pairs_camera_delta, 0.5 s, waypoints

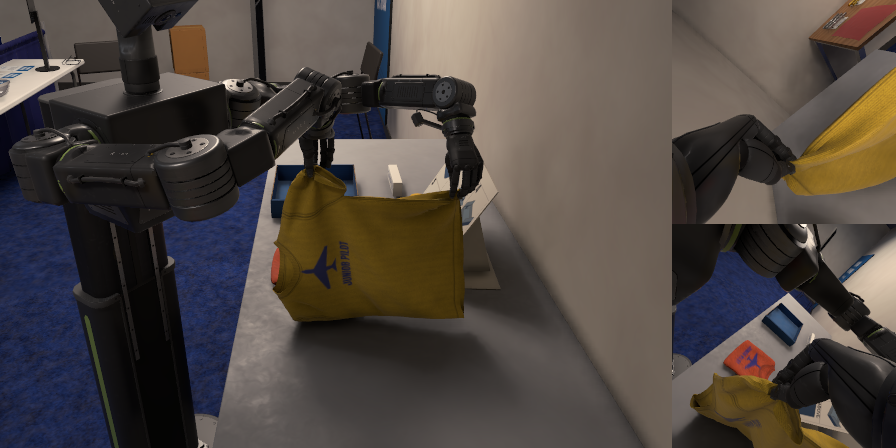R -50 -107 1140, -1 89 46, -2 -46 89, 0, tips 13 32 105, 18 43 106, 4 41 105, -11 38 102, -23 40 92. L 243 -64 1194, 0 89 46, -14 -46 88, 0, tips 11 -34 104, 18 -40 105, 3 -41 106, -10 -38 102, -24 -40 92. Base. Camera 808, 1 -89 -46

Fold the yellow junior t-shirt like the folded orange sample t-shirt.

R: position x=+1 y=-80 z=+25 rotation rx=+0.2 ry=+0.1 rz=-0.1 thumb thumb_x=+6 thumb_y=+40 thumb_z=-25 index index_x=-3 index_y=-22 index_z=-12 middle middle_x=+0 middle_y=-10 middle_z=-6 ring ring_x=+0 ring_y=+1 ring_z=+0 little little_x=+0 little_y=+1 little_z=+0 | L: position x=-1 y=-65 z=+20 rotation rx=+0.1 ry=+0.0 rz=+0.1 grip=+1 thumb thumb_x=+7 thumb_y=-36 thumb_z=-23 index index_x=-4 index_y=+22 index_z=-12 middle middle_x=+2 middle_y=+13 middle_z=-7 ring ring_x=+0 ring_y=+0 ring_z=+0 little little_x=+0 little_y=+0 little_z=+0 | base forward=+0 left=+0 turn_left=+0.0
